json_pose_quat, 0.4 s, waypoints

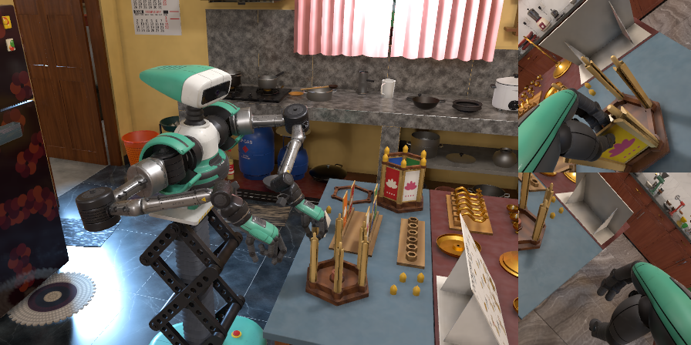R 397 -401 331, 0 0 -100, 96 26 0, 34, tips 15 22 124, 24 71 125, 6 71 125, -10 40 66, -21 39 60. L 458 -46 193, 6 -3 -100, -100 -6 -6, 1, tips 16 -41 124, 21 -58 125, 4 -56 123, -10 -40 66, -22 -39 59. Base. Camera 713 -1379 1031, -29 87 -40, 95 31 -2
{"right": {"position": [0.397, -0.401, 0.331], "rotation": [0.001, -0.607, -0.794, 0.002], "gripper": 0.034, "thumb": [0.015, 0.022, 0.124], "index": [0.024, 0.071, 0.125], "middle": [0.006, 0.071, 0.125], "ring": [-0.010, 0.040, 0.066], "little": [-0.021, 0.039, 0.060]}, "left": {"position": [0.458, -0.046, 0.193], "rotation": [0.012, -0.727, 0.686, -0.032], "gripper": 0.001, "thumb": [0.016, -0.041, 0.124], "index": [0.021, -0.058, 0.125], "middle": [0.004, -0.056, 0.123], "ring": [-0.010, -0.040, 0.066], "little": [-0.022, -0.039, 0.059]}, "base": [0.000, 0.000, 0.000]}

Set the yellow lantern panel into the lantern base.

{"right": {"gripper": 0.035, "little": [-0.021, 0.039, 0.059]}, "left": {"position": [0.458, -0.046, 0.191], "gripper": 0.009, "thumb": [0.016, -0.036, 0.124], "index": [0.021, -0.063, 0.125], "middle": [0.004, -0.062, 0.123], "ring": [-0.010, -0.041, 0.066], "little": [-0.021, -0.039, 0.059]}}
